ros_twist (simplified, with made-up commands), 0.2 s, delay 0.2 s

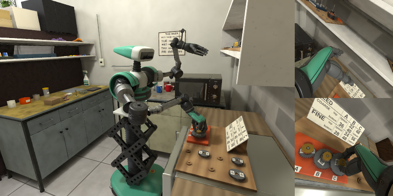R 514 -134 923, -1 0 -100, 99 -17 -1, 21, tips 14 29 124, 25 65 125, 6 66 125, -10 43 56, -22 42 51. L 469 211 1399, 73 -55 -41, -59 -81 4, 96, tips 15 12 123, 21 -106 124, 4 -106 125, -13 -107 122, -28 -104 102. Base. Camera 592 -1080 1409, -39 88 -28, 92 40 -3

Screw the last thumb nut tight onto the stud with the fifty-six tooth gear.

right_twist: {linear: {x: 0.000, y: 0.000, z: 0.000}, angular: {x: 0.00, y: 0.00, z: 0.00}}
right_gripper: {position: 0.006}
right_thumb: {thumb_x: 0.000, thumb_y: 0.000, thumb_z: 0.000}
right_index: {index_x: 0.000, index_y: 0.000, index_z: 0.000}
right_middle: {middle_x: 0.001, middle_y: 0.011, middle_z: 0.003}
right_ring: {ring_x: 0.000, ring_y: 0.000, ring_z: 0.000}
right_little: {little_x: 0.000, little_y: 0.000, little_z: 0.000}
left_twist: {linear: {x: 0.000, y: 0.000, z: 0.000}, angular: {x: 0.00, y: 0.00, z: 0.00}}
left_gripper: {position: 0.096}
left_thumb: {thumb_x: 0.000, thumb_y: 0.000, thumb_z: 0.000}
left_index: {index_x: 0.000, index_y: 0.000, index_z: 0.000}
left_middle: {middle_x: 0.000, middle_y: 0.000, middle_z: 0.000}
left_ring: {ring_x: 0.000, ring_y: 0.000, ring_z: 0.000}
left_little: {little_x: 0.000, little_y: 0.000, little_z: 0.000}
cmd_vel: {linear: {x: 0.000, y: 0.000}, angular: {z: 0.00}}
